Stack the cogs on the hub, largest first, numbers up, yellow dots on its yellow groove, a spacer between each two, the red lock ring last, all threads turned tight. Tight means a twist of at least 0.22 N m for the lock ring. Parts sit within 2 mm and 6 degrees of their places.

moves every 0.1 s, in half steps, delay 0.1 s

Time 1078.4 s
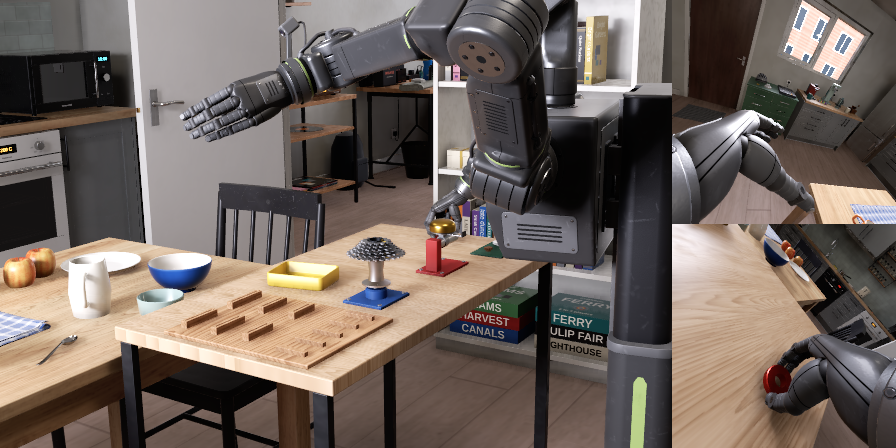C513 R562636802500600500403500525036t513516604i520565605m506565605r492534549l482534544e626561745 L455533569417545533537500593081t513510603i518411604m503411605r489410602l476412586e547506520

R488402468500486500500t501518496i499491499m500491498r500501499
R484390452500480500500
R475390434500472500500r500501499
R470396419500468500500t501517497r500501499
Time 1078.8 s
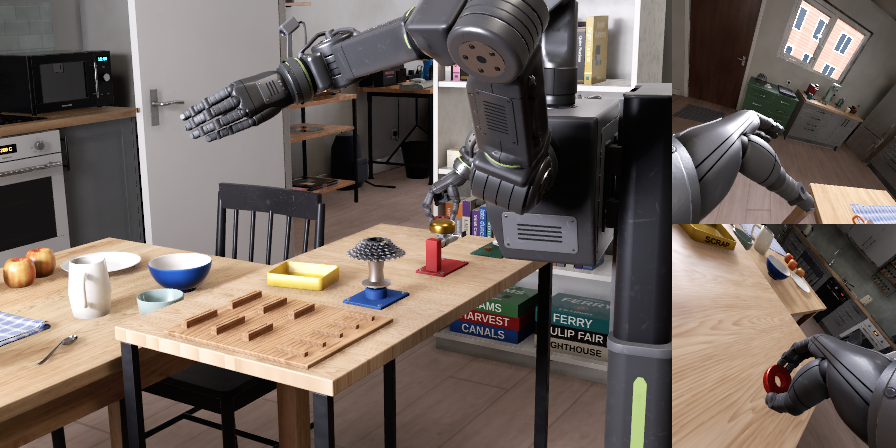C513 R560623798500600500402500518035t513517604i520565605m505565605r492535548l482535543e632561743 L455533569417544533537500593081t513510603i518411604m503411605r489410602l476412586e547506520

R464404408500464500500
R462416400500460500500t501515497i499493499m500493498r500501499
R457436390500454500500t501514497
R455458382497446499500t501512497i499494499m500494498
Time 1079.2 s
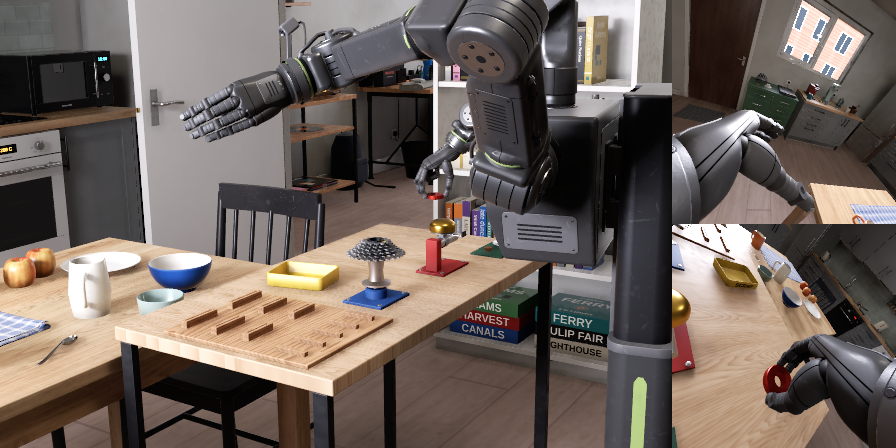C513 R553604781500600501400500495036t513516605i520564605m506565605r492536547l482535543e636560741 L455533569417545533537500593081t513510603i518411604m503411605r489410602l476412586e547506520

R451476374497442499500t501511498m500494499
R449486371497440499500i499495499m500495499
R448492369498438501500t501514497i499494499m500494499
R448492369498438501500t501515497i499493499m500493498
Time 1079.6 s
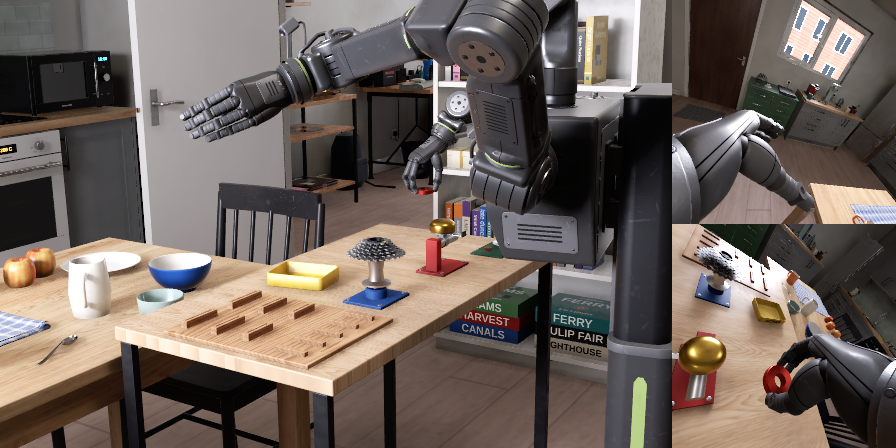C513 R545600761500600501407501463036t513516604i520565605m506565605r492536547l482535543e632559742 L455533569417545533537500593081t513510603i518411604m503411605r489410602l476412586e547506520

R450494373498436501500
R453496378497434499500t501515497
R457498385497432499500
R458500391497432499500
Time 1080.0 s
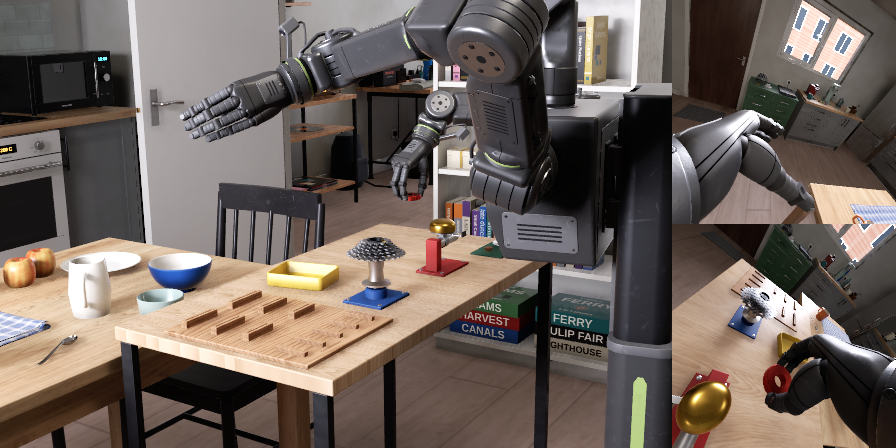C513 R536599740500600501428501431036t513516604i520565605m506565605r492536547l482535543e622556746 L455533569417544533537500593081t513510603i518411604m503411605r489410602l476412586e547506520

R460502397498430501500e412476512
R462502400498430501500e408478509
R463502402498430501500
R463500402497432499500
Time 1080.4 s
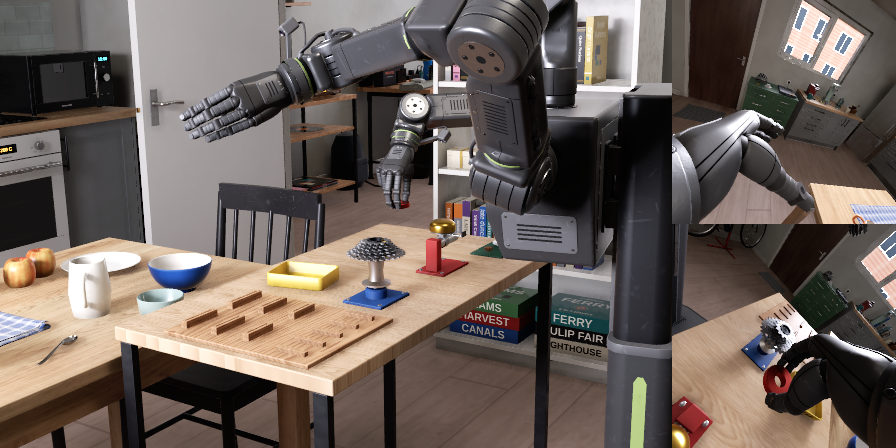C513 R530599725500600501457501410036t513516604i520565605m506565605r492536547l482535543e611553747 L454533569417545533537500593081t513510603i518411604m503411605r489410602l476412586e547506520

R463502402498432501500
R462502405500434500500
R465504410498440501500e395486480
R470508419498448501500e403474473
